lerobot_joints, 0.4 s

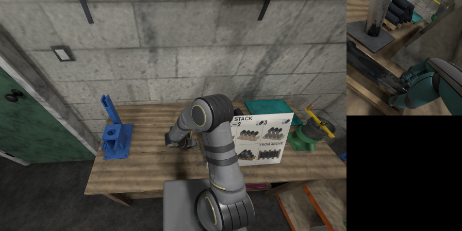R joints -10 40 18 125 106 -53 4, 396 42 33, 25 1 -97, 3 -100 0, 27, tips 14 18 106, 19 58 108, 4 57 108. Torso joints 573. Base. Head -3 50. Camera 18 155 761, 64 -3 -77, -5 -100 0
{"j1.pos": -9.7, "j2.pos": 39.6, "j3.pos": 18.2, "j4.pos": 125.4, "j5.pos": 106.1, "j6.pos": -53.4, "j7.pos": 3.7, "grip.pos": 34, "thumb_x.pos": 13.6, "thumb_y.pos": 18.0, "thumb_z.pos": 106.2, "index_x.pos": 19.0, "index_y.pos": 58.4, "index_z.pos": 107.8, "middle_x.pos": 3.8, "middle_y.pos": 57.2, "middle_z.pos": 107.5, "t1.pos": 573.1, "forward.pos": 0.0, "left.pos": 0.0, "turn_left.pos": 0.0, "pan.pos": -2.9, "tilt.pos": 49.9}

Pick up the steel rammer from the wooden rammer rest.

{"j1.pos": -1.8, "j2.pos": 33.0, "j3.pos": 25.1, "j4.pos": 121.1, "j5.pos": 124.7, "j6.pos": -62.1, "j7.pos": -24.3, "grip.pos": 15, "thumb_x.pos": 13.8, "thumb_y.pos": 31.7, "thumb_z.pos": 103.8, "index_x.pos": 18.4, "index_y.pos": 51.9, "index_z.pos": 106.7, "middle_x.pos": 4.0, "middle_y.pos": 49.5, "middle_z.pos": 105.0, "t1.pos": 573.4, "forward.pos": 0.0, "left.pos": 0.2, "turn_left.pos": 0.0, "pan.pos": -2.8, "tilt.pos": 49.9}
